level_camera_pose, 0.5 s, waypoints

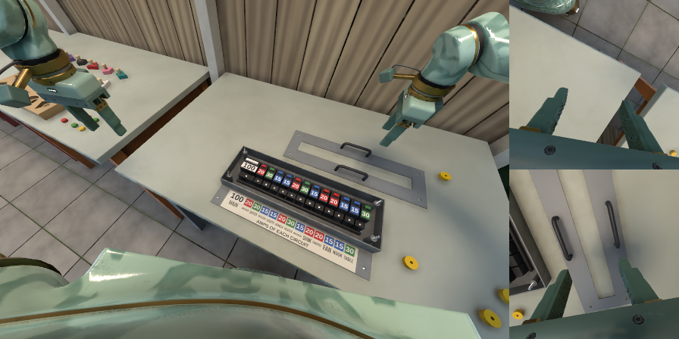R 370 336 345, 0 100 1, 47 -1 88, 60. L -352 280 306, 0 100 -1, -97 0 22, 66. Base. Head 9 56. Camera 490, 0 83 55, 100 0 0
R592584336500600501547499588060 L412570327500600499403500522066 B500500500 E500500

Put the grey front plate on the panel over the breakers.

R593584336500600501547499588060 L413570327500600499403500522066 B492511518 E499500
